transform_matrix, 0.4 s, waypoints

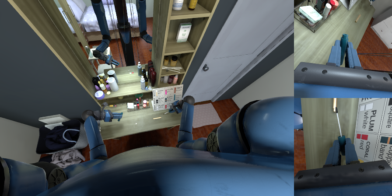R 425 -296 89, 16 32 -93, 94 25 25, 16. L 436 145 146, 9 -79 -60, -84 -39 38, 16. Base. Camera 98 -12 893, 52 -10 -85, -19 -98 0
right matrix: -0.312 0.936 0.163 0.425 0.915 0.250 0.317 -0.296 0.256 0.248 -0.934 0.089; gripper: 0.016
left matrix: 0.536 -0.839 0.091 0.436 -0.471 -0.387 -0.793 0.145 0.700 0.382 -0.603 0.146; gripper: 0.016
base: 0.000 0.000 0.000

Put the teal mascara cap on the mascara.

right matrix: -0.633 0.681 0.369 0.449 0.768 0.493 0.408 -0.165 0.096 0.541 -0.835 0.133; gripper: 0.000
left matrix: 0.536 -0.839 0.091 0.436 -0.471 -0.387 -0.792 0.145 0.700 0.382 -0.603 0.146; gripper: 0.000
